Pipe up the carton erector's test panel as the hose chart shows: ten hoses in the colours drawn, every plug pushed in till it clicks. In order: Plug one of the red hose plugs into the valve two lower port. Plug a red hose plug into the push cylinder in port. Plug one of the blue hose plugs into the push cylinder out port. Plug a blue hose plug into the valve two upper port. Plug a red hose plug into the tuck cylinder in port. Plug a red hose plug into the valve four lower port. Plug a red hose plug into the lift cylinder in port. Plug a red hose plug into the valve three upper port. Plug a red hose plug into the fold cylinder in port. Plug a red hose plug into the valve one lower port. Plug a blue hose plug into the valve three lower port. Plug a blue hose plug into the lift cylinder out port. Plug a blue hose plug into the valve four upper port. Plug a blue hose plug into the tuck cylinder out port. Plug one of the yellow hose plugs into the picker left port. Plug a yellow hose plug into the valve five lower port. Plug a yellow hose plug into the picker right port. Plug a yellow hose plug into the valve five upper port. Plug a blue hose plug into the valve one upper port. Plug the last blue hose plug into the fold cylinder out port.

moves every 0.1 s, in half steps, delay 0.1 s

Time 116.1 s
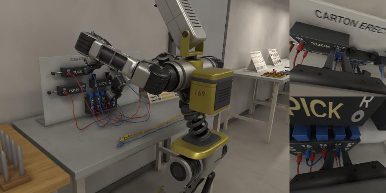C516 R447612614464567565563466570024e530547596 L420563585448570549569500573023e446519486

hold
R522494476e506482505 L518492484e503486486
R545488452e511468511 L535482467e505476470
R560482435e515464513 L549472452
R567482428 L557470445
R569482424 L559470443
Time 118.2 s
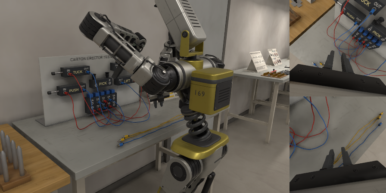C516 R524609575507583556595478521024e541530605 L464564541447584514526500597023e455502475

R572512575493534505500e612514568 L516566481499472492500
R565510580497534506500 L516566481500470496500
R567510582502532504500 L516566481500470500500
R569510581506532505500 L516564479500470504500
R569510579510532505500e617524519 L516562479499470508500
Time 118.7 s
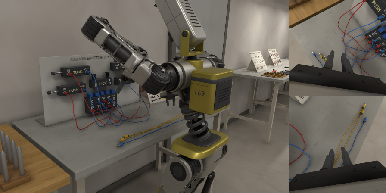C516 R544612595518586547598484491024e572532621 L468582536450587499498500600023e454505485

R571510577514530503500e614532510 L514560481499472512500
R575510577516530501500e609542498 L514558483497474514500
R576510575518532500500e605542491 L514558483497474514500
R578510573520532498500e596548483 L516558483497474514500
R578508571520532498500e591540476 L516556481495474514500
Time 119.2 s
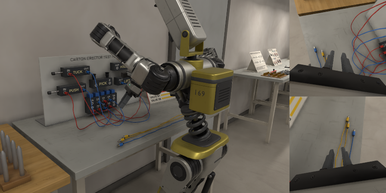C516 R564615617530581550591490460024e604541623 L472599531443581483471500596023e458511504

R580510570518532498500e583534471 L514556481495472514500
R582514568516532497500e571526470 L514558481495472512500
R582522566514532497500e557520469 L516562481495472510500
R577528563512530497500 L516562481495472508500
R563528554508524499500 L515556485498478504500
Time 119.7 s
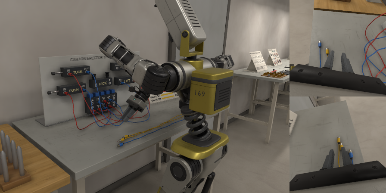C516 R587619636548573549574497433024e626550615 L476615526441572463447500585023e463525521

R546526542504516500500 L513546487500486500500
R524516522502508502500 L507528491500494500500
L500508498500498500500
L500500500
hold
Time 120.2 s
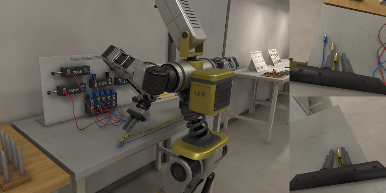C516 R598625645554571545564500423024e631552612 L479625523445570455437500577023e465535525

R500502502 L500504500
R500520504 L500518502500504500500
R498538504500498498500 L500534502500506500500e503532510
R498542502e481512510 L500538502e492544503
R498534500 L500532500e490536499
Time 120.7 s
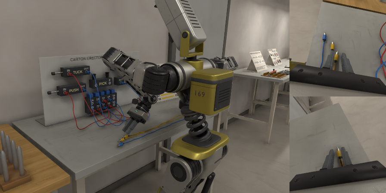C516 R597629645554571546565500424024e628552614 L479629523444570456438500579023e465538526

R500520498 L500518500
hold
hold
hold
R500500500500500502476 L500502502500502498477
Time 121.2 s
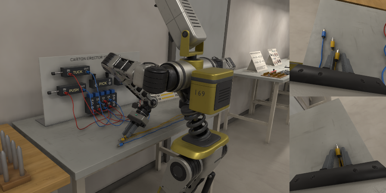C516 R597634645554570546565500424024e626554615 L479633523444570456439500579023e464543527

hold
L500502502502500500500
hold
hold
hold
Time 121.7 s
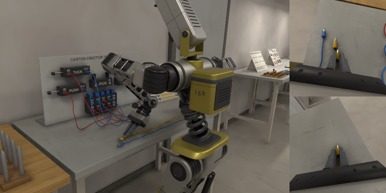C516 R597634645553571546565500424013e627554615 L479633523444570456439500579012e464543527

R484474503500492500500 L502482504
R466448503502484500500 L501458506500502498500
R446444501504474502500 L501438510500506496500
R432452500504466504500 L501428516501510494500
R424464493504464504500 L498426522503514490500
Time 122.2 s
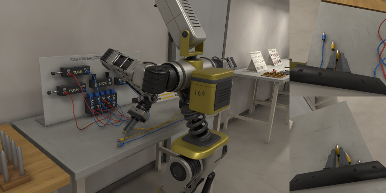C516 R590625645547571553574502432013e628553614 L479625525444571458441500581012e463537525

R419476487504464504500 L494426526503516488500
R417484482504464504500 L490428527503516484500
R419490481501464506500e464494519 L489430531504516482500
R420494479501464506500 L489432533504518482500
R422496477501462506500 L487434535501522484500
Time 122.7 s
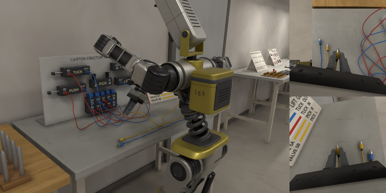C516 R568619642523571567592507461013e621552618 L478604532448580469454505589012e458521513

R424496473501462506500 L482436539499522486500
R428496469501464506500 L480442542497524488500
R433496466499464506500 L474452548495526491500
R435496464499464506500e477494510 L469462553494526495500
R437494462499464506500 L467474553494526501500e509494509
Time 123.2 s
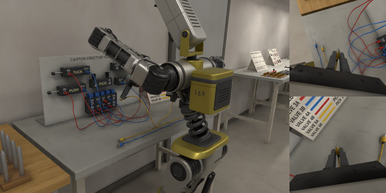C516 R547617634494570571599513496013e612552621 L472588543453586479476511596012e455514503

R439494460499464506500 L467486551494526503500e511496515
R442496457497464506500 L467496549495526506500
R444496453497462506500 L468502545495526508500
R446494451497462506500 L468502543495526510500
R448494449497464506500 L472502542495526512500
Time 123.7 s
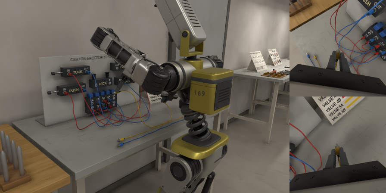C516 R531616622466570563594518530013e606552623 L463584557446583486500516599012e457515507

R450496449497464506500 L474502538495526512500
R450496449497464506500e482496504 L474502538497524512500
R446494449495464506500e476494504 L475502536497524512500
R442494453496464504500e469490505 L475502536497526512500
R428496453496472504500 L475502534499526512500
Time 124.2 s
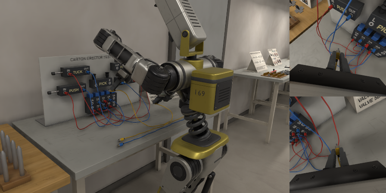C516 R516614608444569545577524559013e601551624 L455585568436576496521522595012e459516511

R414494454498482502500 L475502534499524512500
R406494455e388498500 L475500534499526510500
R403498463e384502490 L475502532499526510500
R405510481e403508483 L475502530499526510500
R411524506e429510484 L477502532497526508500
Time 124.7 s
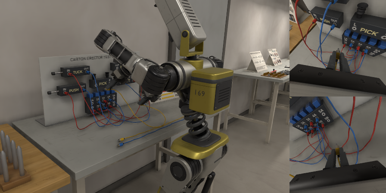C516 R493613596437569535567525570013e575551624 L448585577429569512541527587012e459517512

R418530537500498502500e459512488 L477500532497526508500
R424530561e477514492 L475500532497526508500
R427526574e473508490 L471500534497526506500
R429524574e467504487 L467502535498524504500
R438518565 L467500533500516504500
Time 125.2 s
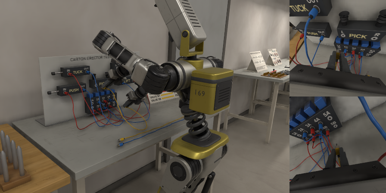C516 R470621606437569535566526570013e562554620 L441585586429564528559533574012e458518510

R453514550 L471498530500508502500
R477506530 L484500517
R495502514 L495500506
hold
hold
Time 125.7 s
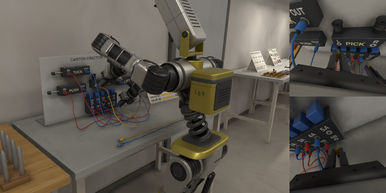C516 R459624616436569535566526570013e556556617 L435585592431564533564535568012e457521511

hold
hold
R502500500
R502502500
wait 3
R491500509498500498500 L491500509502504502500
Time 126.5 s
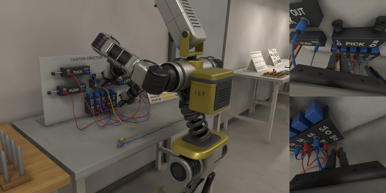C516 R459624617436569535566526570013e556556618 L435585592430564533564534568012e457521511

R482500518498498498500 L482500516504508504500
R478500520 L478500518
R480500518 L480498518
R482500518 L482498518
R478500522 L478500522
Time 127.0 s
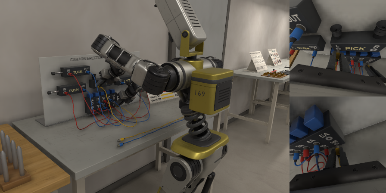C516 R455624620437570533566526571013e554556616 L432585596431562536566535567012e456522511

R480500520 L480500520
hold
hold
R489502511 L489500511
R497502506e500494500 L495500506
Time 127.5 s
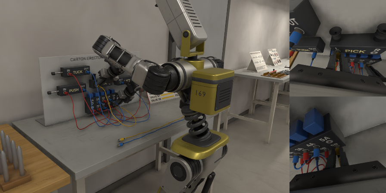C516 R454624621437571533566526571013e552556615 L430585597431563535566535567012e457523512

R504502498e504496502 L504500498
R506502497 L504502496
hold
hold
R504500496500500498511 L504500496498500498511
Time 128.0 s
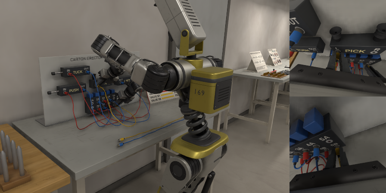C516 R454624621436569534566526571013e553555616 L430585597430561537566535567012e456522512

hold
L502500498500500500500
R502500500 L500500500
hold
hold
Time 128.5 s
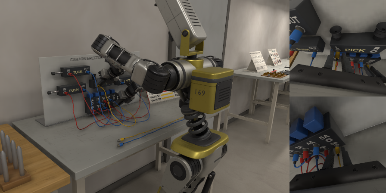C516 R455624621437570534566525571024e553555616 L431585596431562537566534567023e456522512

hold
R507498495509502491500 L523484486
R513494487520502482500 L547470472
R518488476524500480500 L560458459
R525486470522500480500 L566454454500496498500
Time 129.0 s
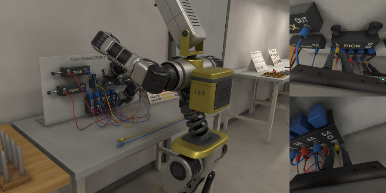C516 R457623619443571541568513572024e551553615 L438581592431562537566534567023e457518510

R537486463e500478502 L564458454500484496500
R550486456498500502500e525482514 L556470453501474494500e528468501
R560490453487502513500e552494529 L547482452499470492500
R567490450478502518500e565504534 L537494451499466488500
R569490446478500518500e570508530 L527508448499466486500
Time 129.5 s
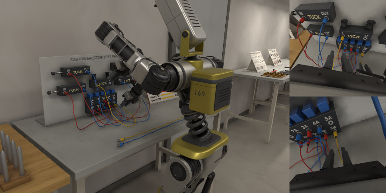C516 R470620607444571542568512572024e555549617 L453572579428565524554531578023e462509507

R569488446482500516500e560512522 L523518450497468486500
R565486448491508509500e529510509 L516526451497468484500
R560486453500518500500 L514532453499468484500
R557486465502528496500 L510536455499468484500
R558488477505534494500 L510538455501470484500
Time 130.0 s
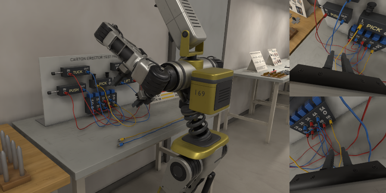C516 R488616593441570541573525564024e566551622 L459579565435576502531525592023e461510507

R563488494505538492500e475504492 L510538457503470484500
R564486508505538492500e486498497 L510540455503468486500
R562486526505538494500e502502500 L514542455503468490500
R561488538503538494500e514500503 L516542455505468492500
R560488546503538492500 L516544453506466497500
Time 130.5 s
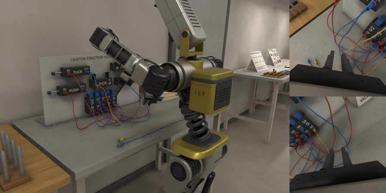C516 R506612595462570560592519535024e563553620 L462590553446583487505519598023e456514505

R558488551503538492500 L516546451508466501500
R559488554501538492500 L518546453508468505500
R561488556501538492500e543492512 L518544453505468509500
R565488558503538494500e547488510 L518544453503468512500
R571490559503536494500e557490509 L516542453503470516500
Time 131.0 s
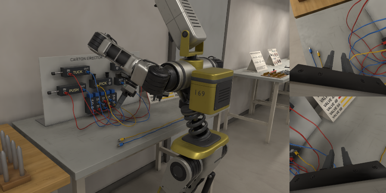C516 R522608610491571570599512501024e573552623 L467602540449582476474512596023e454520506

R579496555501536492500e564494508 L516542453500470518500
R590502550499538492500e572498505 L514542453501470516500
R596512545499536494500e582502501 L512540451501470516500
R603518539499534494500 L515540449499468516500
R606524532499532494500 L515544449499468512500
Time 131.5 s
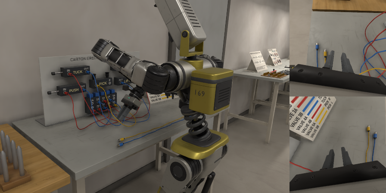C516 R547609624519571567594506467024e592550625 L471614526445574461446505584023e456527514

R604528527499530494500 L514544451501468510500
R604530527498528496500 L514540453501474506500
R604530527498524496500 L512534461502482504500
R602534525498520496500 L506520476502490502500
R598538525500518498500
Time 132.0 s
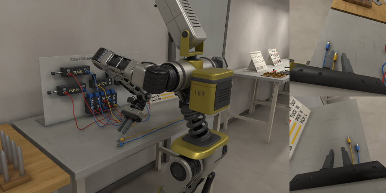C516 R576617632539571558582501443024e617553620 L474625514451570448427500569023e455537516

R582536524500512498500
R563530518498506498500
R533516509500504500500
R510506503
R500500500
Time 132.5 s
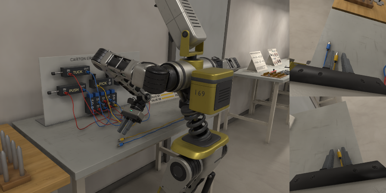C516 R593625637545571555577500436024e632553611 L475625514451571448427500568023e455537516

hold
hold
R500500500
R500512500500498500500 L500512500
R498532500500494500500 L500532502500502500500
R496542500500492500500 L500542502500504500500
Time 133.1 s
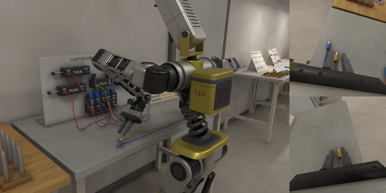C516 R593627637544571555578500437024e632553611 L474627514451571449427499568023e455538517

R498538500 L500538500e496540502
R500526500 L500526498e491536493
L500512500e493520493
Le498506498
hold
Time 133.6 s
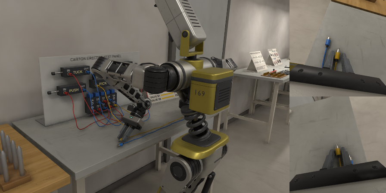C516 R592634637543571556579500439024e629555614 L474634514450570449428500570023e454547517

R500500500
R500500500500500500476 L500502500500500500477
hold
hold
L500502500
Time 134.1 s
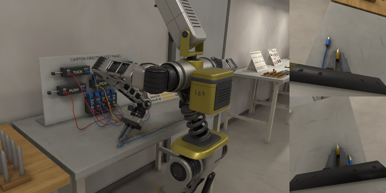C516 R592634637543571556579500439013e629555613 L474634514450570449428500570012e455547517

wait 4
R498500502
hold
hold
hold
R481480510500496500500 L505478507502506498500
R458462520502492502500 L511454515502514498500
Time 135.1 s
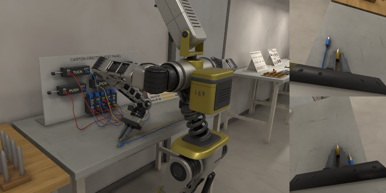C516 R592633637543571556580500440013e629555614 L475633514450570449428500570012e455547517

R435452526503484506500 L512442523504522500500
R417450529505474509500e474488516 L513444531508528499500
R408456518505468509500 L513450537511530495500
R407464504505466511500 L512458541511528493500
R412474492505466512500 L512464545509528491500
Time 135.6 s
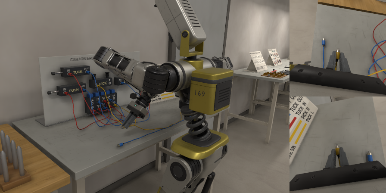C516 R571621643525571566591508458013e624553617 L478619522442575468447496585012e457535518

R415482482505466512500 L512466547509528489500
R418486476503466512500 L512470549511528489500
R422490473501466512500 L512472549511528489500
R426490469501466512500 L512472549509530489500
R429490465501464512500e481494508 L511470551507530489500
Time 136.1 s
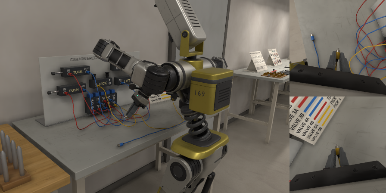C516 R548616637494570571598520490013e616553620 L482610536445583491471491595012e457527515

R433490462501464512500 L513470553507530491500
R438488458499466514500 L513468555507530493500
R442490455497466514500 L513468557506532497500
R442490453497466512500 L513466557506532501500e512476501
R444490451497466512500 L515466558506532505500
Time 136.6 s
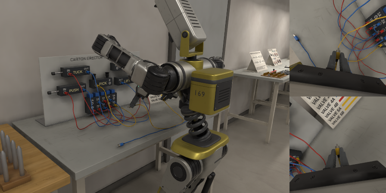C516 R530613625463568564593531522013e612553621 L485601551450586512500487599012e457521511

R446490449495466512500 L515466560507530509500
R449490447495466512500 L513468559507530511500
R449488447495464512500e492494503 L509468557509530513500
R446488449493464511500 L501470558511528513500
R444488451493466509500 L493474560511528513500
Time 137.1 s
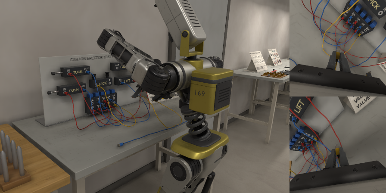C516 R516610611437564544577542549013e609553622 L488592567449580532530482594012e462516514

R438488454491466509500 L483478559511528513500
R427484461491470509500 L477482558513528511500
R417478468495482506500e424486513 L467488557513528507500
R406478473498492502500e397484511 L457494554510528505500
R402486477e393492504 L447496555508526503500
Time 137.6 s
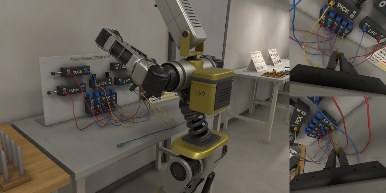C516 R495606600425562523560550563013e598551625 L482587584453570554556477580012e461515512

R405498485e400496497 L442498559506524501500
R416514518 L436500562
R425528553 L432500564502504498500
R429532570e461506492 L434500564
R431526572 L434500562
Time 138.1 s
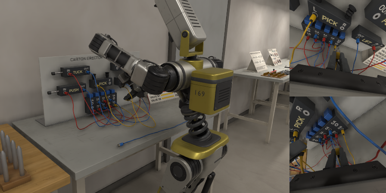C516 R471609604425562522560550563013e574552624 L464586601460568562566474570012e455521508

R440518563 L445500551e508512521
R455516550 L458500538
R477508528 L480500522
R495504510
hold
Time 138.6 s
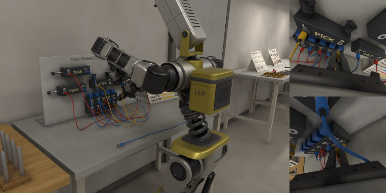C516 R458613617425562522559550563013e565552621 L453587611460568562566474570012e456525512

L500498498
hold
hold
R491500509502498500500 L491500509500502502500
R482502518 L482498518502504502500
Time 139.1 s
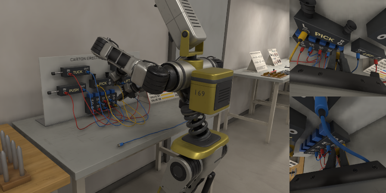C516 R458613617424562522559550563013e565552621 L453586611460567562566474570012e456525512

R480502520500498500500 L478500520
R480500516 L480500516
R482500518 L482500518
R478500522 L478500522
R480500520 L478500520
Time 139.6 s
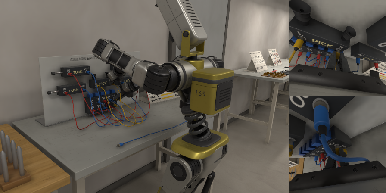C516 R455613621424562521559550564013e562552620 L449586615461568563567474569012e456527514

hold
hold
hold
hold
R489500513 L487500513
R495500506 L495500506
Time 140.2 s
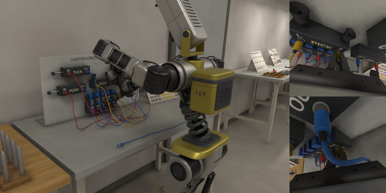C516 R454613621425563521559550564013e561551620 L448586616462568562568474569012e456527514

R502500498e506502503 L502500498
R504500496 L504500496
hold
hold
R504500498500500502511 L502500496498500500512
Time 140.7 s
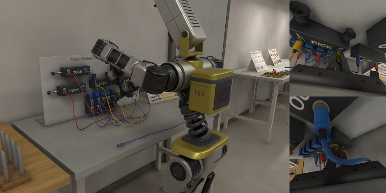C516 R454613621424562521559550564013e561551620 L448586616461567563568474569012e456527514

hold
R502498498500500500500
hold
hold
hold
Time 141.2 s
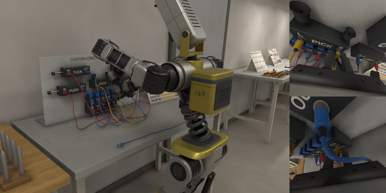C516 R454613621424561522558550564024e562552620 L448586615461567563568475569024e456527513

R526496480500500500504 L516492483
R552490461 L531484465
R569486448e551500515 L545476450
R576484441e553498513 L549472442
R578484437e553498511 L552472440
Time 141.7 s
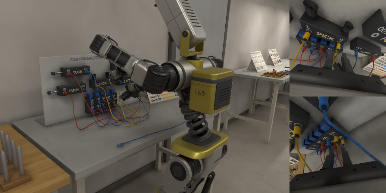C516 R466610612424561522558550564027e570552623 L456582607461567563568475569024e455522509

R580482437e551496509 L554472441
R584480441 L552472438
R587484452 L552472438500498500500
R590492482 L552472440498492500500
R591500516e603494495 L550476440496484500500e525460494
